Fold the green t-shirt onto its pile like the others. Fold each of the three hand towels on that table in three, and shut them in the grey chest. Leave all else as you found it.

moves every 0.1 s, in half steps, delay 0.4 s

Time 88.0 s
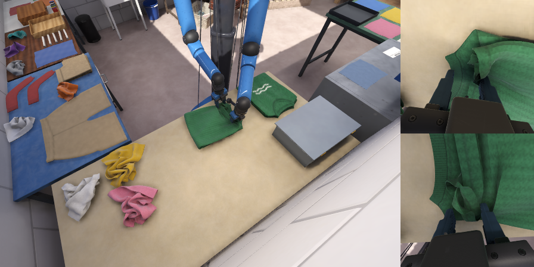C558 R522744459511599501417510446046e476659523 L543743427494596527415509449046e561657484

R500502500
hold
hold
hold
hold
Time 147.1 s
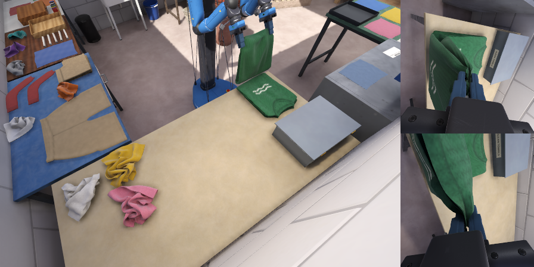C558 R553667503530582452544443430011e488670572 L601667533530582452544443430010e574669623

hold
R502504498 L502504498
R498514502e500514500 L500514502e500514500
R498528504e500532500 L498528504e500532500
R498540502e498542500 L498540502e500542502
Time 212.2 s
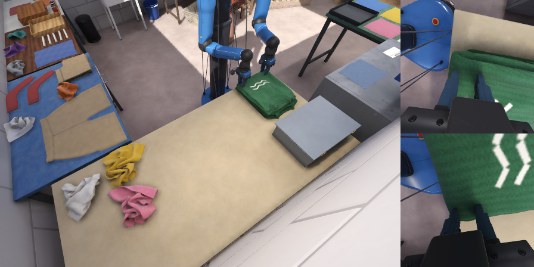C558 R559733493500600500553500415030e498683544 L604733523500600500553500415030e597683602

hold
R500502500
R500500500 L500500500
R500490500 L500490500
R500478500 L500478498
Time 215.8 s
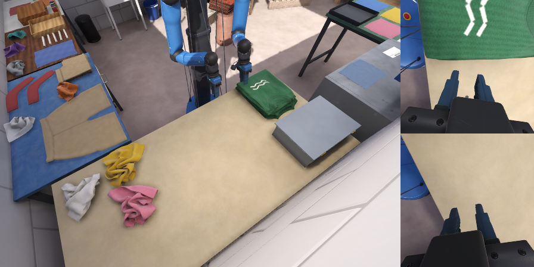C558 R513714456511597479543476413030e452683520 L560714480511597479543476413030e557683568

B513498438
B515498431
B516499428
B515499428
B515499430
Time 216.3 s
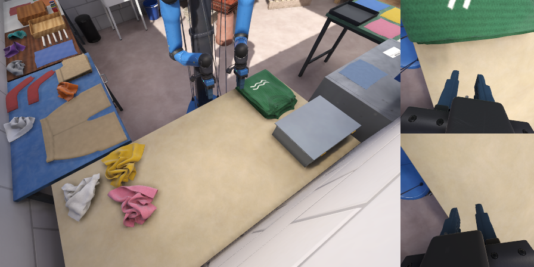C558 R498714450507597477528476407030e449683524 L549714466507597477528476407030e560683553

B514499435
B512499443
B510499454
B508499466
B504500479
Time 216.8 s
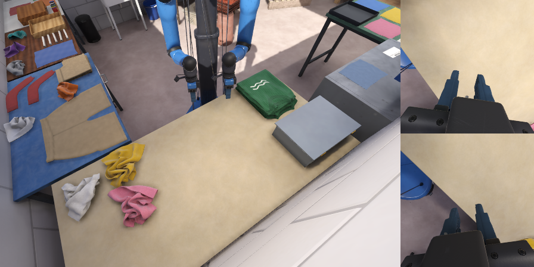C558 R473714446501597476502476403030e445683530 L526714448501597476502476403030e560683529

hold
hold
hold
hold
hold
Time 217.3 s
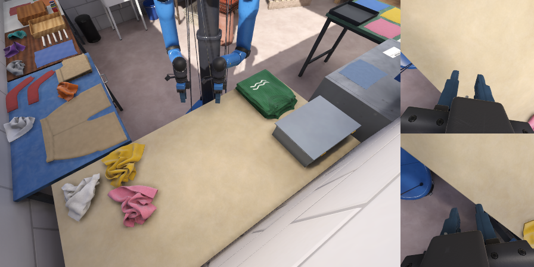C558 R462714446498597476491476403030e444683534 L515714442498597476491476403030e558683519

L517502493496496498500
L539504485490492499503
L560504477486488497500
L578506474482484495505
L584506470478482496500
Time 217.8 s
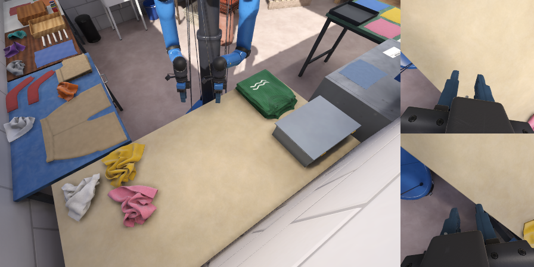C558 R462714447498597476491476403030e444683534 L517714442499597475492475403030e559683520

L586506467477482494507
L584506470479482494500
L584506470479482494500
L586504469477482494500
L586504469477482494504
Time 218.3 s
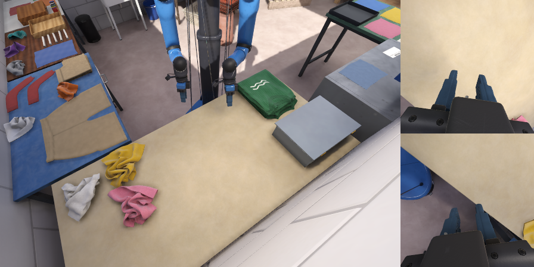C558 R462714447498597476491476403030e444683534 L537716434506591459505459409038e561682531

L586506469477482494500
L586506469477482494500
L586504471477482494500
L586504471480482496504
L586506471480482496500
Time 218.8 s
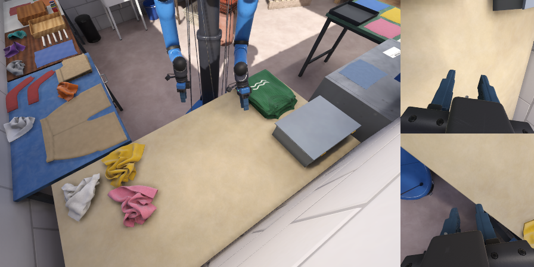C558 R462714447498597476491476403030e444683534 L561718426519581445517442420042e556680538

L586504469477482494503
L586504471477482494500
L584504472479482494500
L568502477484486495500
L549500484488490497500
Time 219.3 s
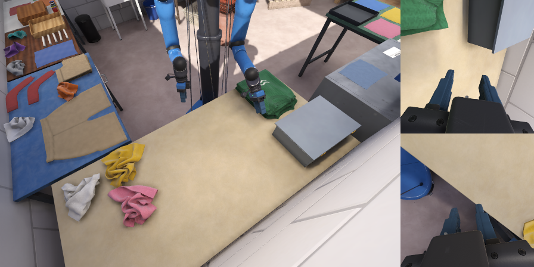C558 R462714447498597476491476403030e444683534 L582719419531569435525428435049e550680536

L525500492494494498500
hold
hold
hold
hold
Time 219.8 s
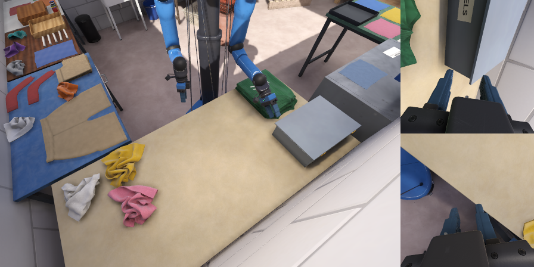C558 R462714447498597476491476403030e444683534 L600720413542558430530418450049e548682529

L506500494
L511500485500498500500
L516500477
L520502470500498500497
L522502468
L520502470500498500500
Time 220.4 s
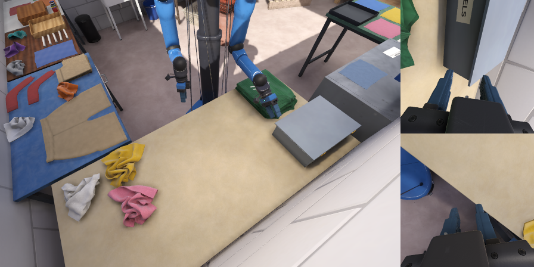C558 R462714447498597476491476403030e444683534 L600720412542558430530418451049e548682528

L516500477
L513498483
L507488491
L502476498
L500462498
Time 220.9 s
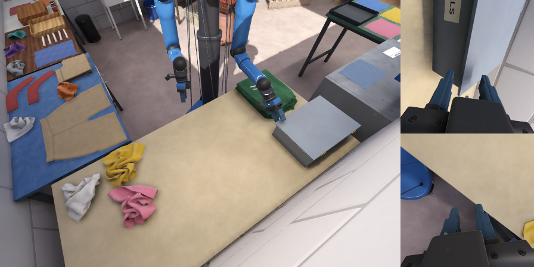C558 R462714447498597476491476403030e444683534 L606721405543557431531418451046e551683520

L502452496
L504448494
L505448490
L509448485
L511450483
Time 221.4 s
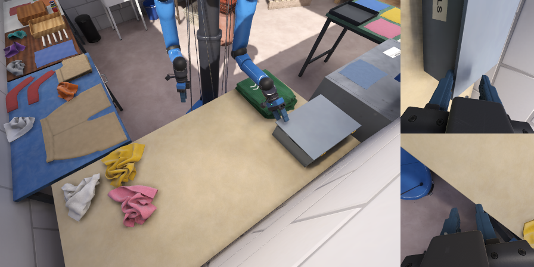C558 R462714447498597476491476403030e444683534 L607715402543558431531418451046e552684517

L511452481
L513450481
L513452481
L514454479
L514454477
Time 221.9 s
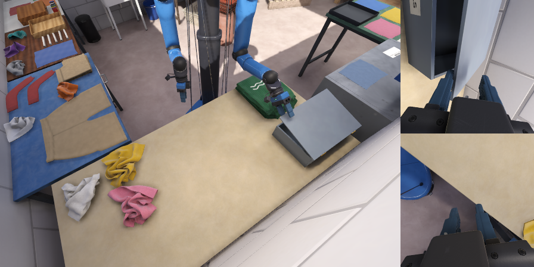C558 R462714447498597476491476403030e444683534 L609703400543558431531418451047e554684513

L514456477
L513466481
L509476485
L505486492
hold
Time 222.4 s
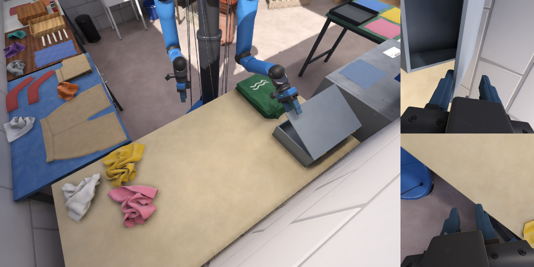C558 R462714447498597476491476403030e444683534 L613688394543558431531418451046e558683502

hold
hold
L505490492500500500497
L511476483500500500494
L518462473
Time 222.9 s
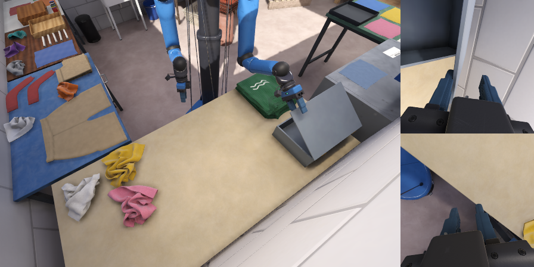C558 R462714447498597476491476403030e444683534 L614684391544558431531418451046e560682499

L523452464
L527450458
L527450458502500502500
L527454458
L529456456502500500500
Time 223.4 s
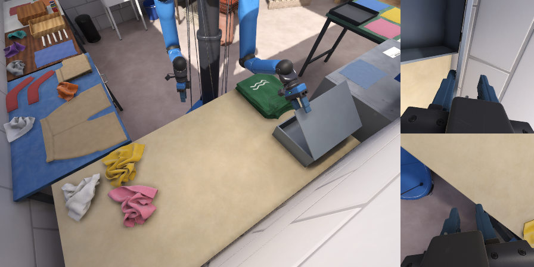C558 R462714447498597476491476403030e444683534 L617676386544558431531418451041e563681491

L529460454502500502500
L530462452502500502500
L532468449502500502500
L532470447502500502500
L532474447
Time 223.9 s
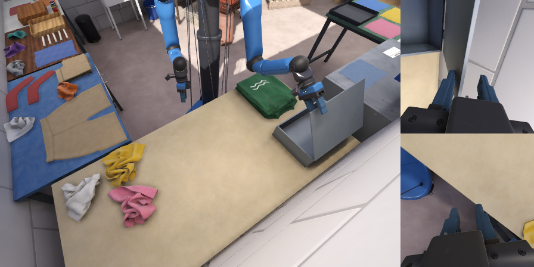C558 R462714447498597476491476403030e444683534 L624665375543559432532420450041e570675477

L534478447502500500500
L534482447504500502500
L534486447
L529490456502500502500
L520494470
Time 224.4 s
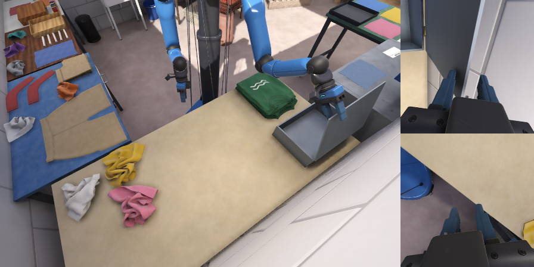C558 R462714447498597476491476403030e444683534 L634657359542562434533422447040e580662459

L509496485
L502498498500500500500
hold
hold
L507500489
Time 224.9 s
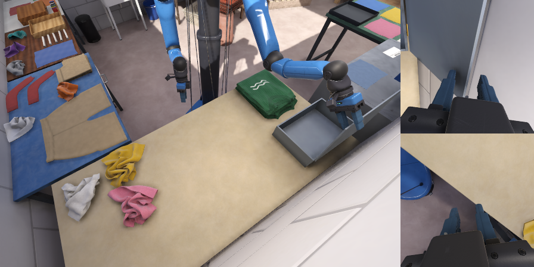C558 R462714446498597476491476403030e444683534 L641655349541564435534423446040e585652451

L512500479500500500497
L514500477
L514498479
hold
L502498498
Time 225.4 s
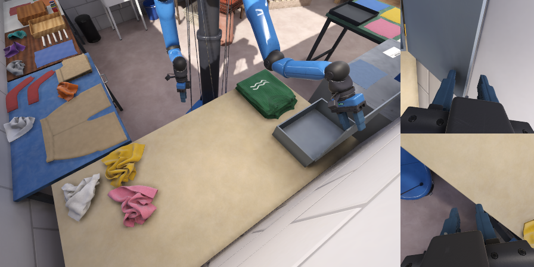C558 R462714447498597476491476403030e444683534 L642655347541564435534424445040e585650450

hold
hold
hold
hold
L504500494
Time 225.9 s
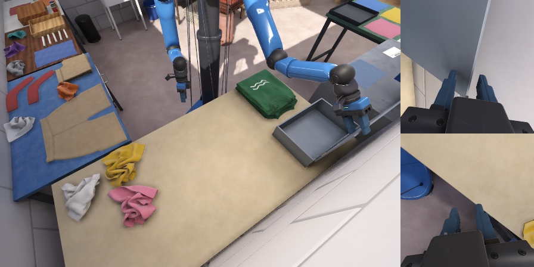C558 R462714447498597476491476403030e444683534 L644655344541564435534423446037e587648448

L507500489
L507500487
L507498489
L504498494
L502500498
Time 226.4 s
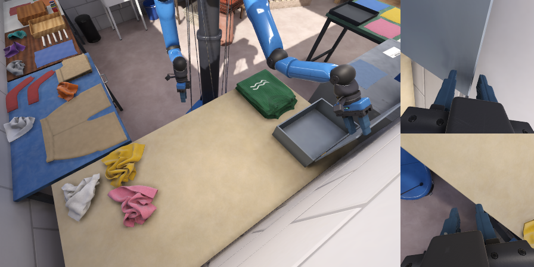C558 R462714447498597476491476403030e444683534 L645655343541564435534424445037e587646447

hold
hold
hold
hold
R492498503500506498500 L491482515
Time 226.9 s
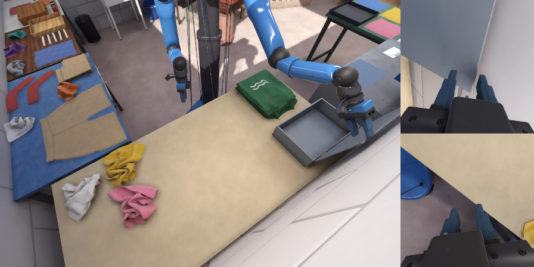C558 R462714447498597476491476403030e444683534 L646655341541564435534423446037e588645446

R484496503500514498503 L480466532
R474496506498524496500 L469466544504506500500
R467494509498530494504 L464476551508512497500
R463494509498532494500 L464492551512518497500
R464494507498530496500 L463510545514524497500
R464494507498530496500 L463522539516528497500
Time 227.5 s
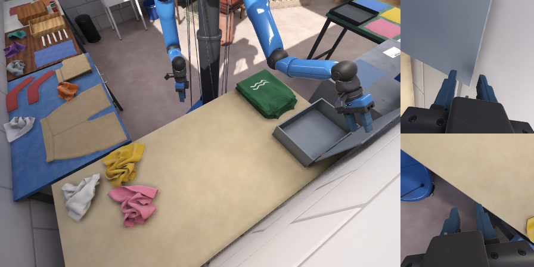C558 R460713447497597476484476404030e444683534 L643650345541564435534424445037e587647447

R464494507498532494504 L463528537518528497500
R464494507498532494500 L465530535518528497500
R464494507498532496500 L462532533518530497500
R464494507498532496500 L460534533518528497500
R464494507498532494503 L460536531516528497503
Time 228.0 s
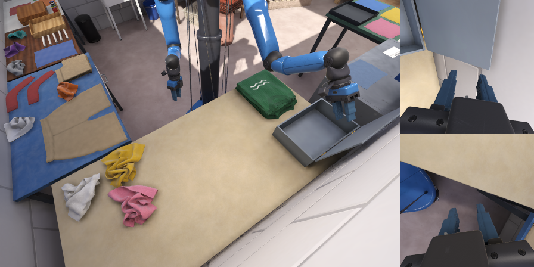C558 R449712449495597475452476416038e445682539 L632652359528572436517431429037e585655454

R465494509498532494500 L458538531516528497500
R465494509498530496500 L458536533518528497500
R464494507498530496500 L457532537516528495500
R464494507498532494503 L455528538514528493500
R464494507498532494500 L451528538509528491500
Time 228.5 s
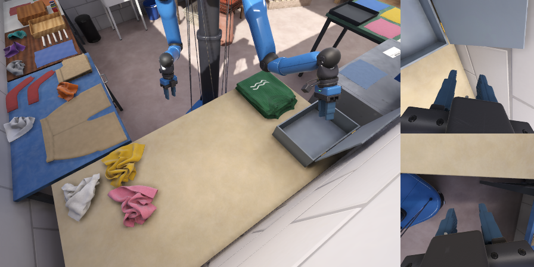C558 R439710451493596474428477435041e448682541 L621662368515581443493443418037e582661459

R464494507498532496500 L451526538505530490500
R462494507498532496500 L451526538503530488500
R463492509498532496504 L449526538503530486503
R465494509498532496500 L447528538503528488500
R464494507498532494500 L445528538503528488500
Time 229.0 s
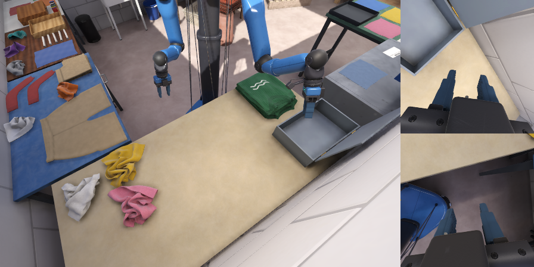C558 R430709453490596475412480457044e450682541 L610669377507585448470453417040e578666464

R464494507498530494500 L443526538503530488500
R465494509498530496503 L441526537503530488500
R465494509498532496500 L439526537503530488500
R465494509498532494500 L437526539503530488500
R464494507498532494500 L435528539503530488500
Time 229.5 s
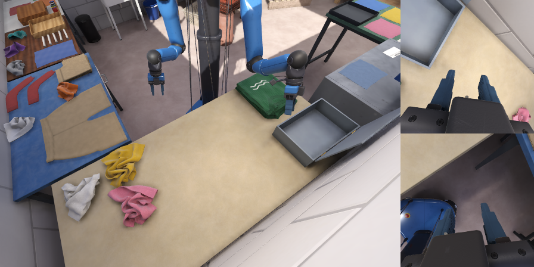C558 R419707455487596476402484489048e452682538 L593677389503586449439461431043e568675477

R465494509498532494503 L433528537503528488503
R465494509498532496500 L431528537503528488500
R464494507498530496500 L429526538503530488500
R464494507498530494500 L429526538503530488500
R465494509498532494504 L427528540503530488500
